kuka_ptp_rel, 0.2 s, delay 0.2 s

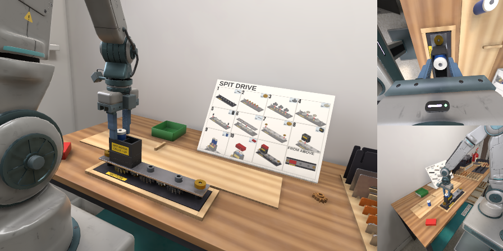R joints -6 9 12 132 -3 39 -69, 393 105 981, 1 0 -100, 100 0 1, 41. Torso joints 532. Base. Camera -69 -311 1220, 87 38 -32, 43 -90 9

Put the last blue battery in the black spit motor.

PTP_REL {A1 -0.11, A2 -1.82, A3 0.39, A4 -3.54, A5 0.76, A6 5.36, A7 -0.18}
